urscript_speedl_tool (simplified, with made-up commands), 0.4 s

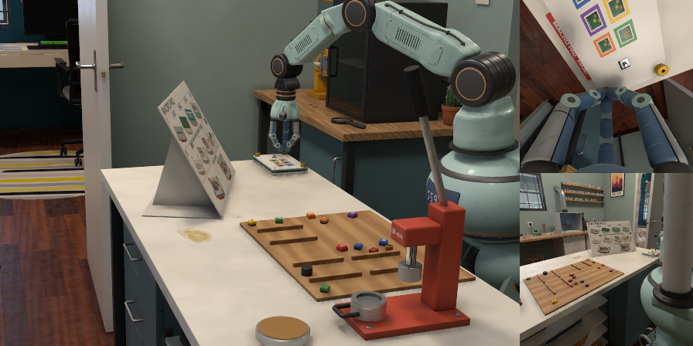R 89 546 2315, 0 100 0, -80 0 60, 3, tips 0 -10 147, 8 4 146, -9 5 147. Base. Camera 590, 1 26 96, 100 -2 0

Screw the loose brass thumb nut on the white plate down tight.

speedl(in_tool([-0.001, 0.000, 0.000, 0.00, 0.01, 2.25]), a=5)
rq_move(246)
set_thumb([0.000, 0.000, -0.003])
set_index([0.000, 0.000, 0.000])
set_middle([0.000, 0.000, 0.000])
set_base([0.000, 0.000, 0.000])
